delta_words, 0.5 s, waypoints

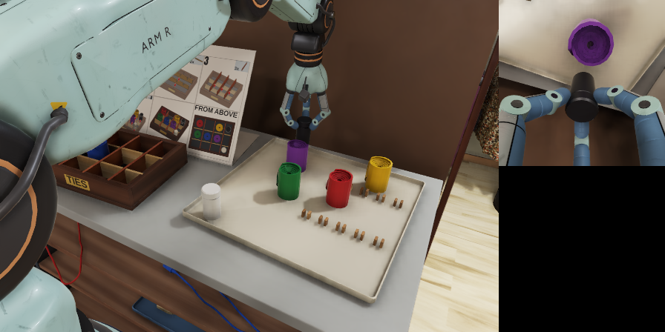R 137 388 820, 5 99 11, -76 -3 65, 32, tips 0 -23 146, 20 12 146, -22 12 146. Base. Camera 488, 1 53 85, 100 -1 0

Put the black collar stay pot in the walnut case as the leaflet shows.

R left 53 up 71 near 23 ccw 1 close 15t500508497i490494495m509495497 B500500500
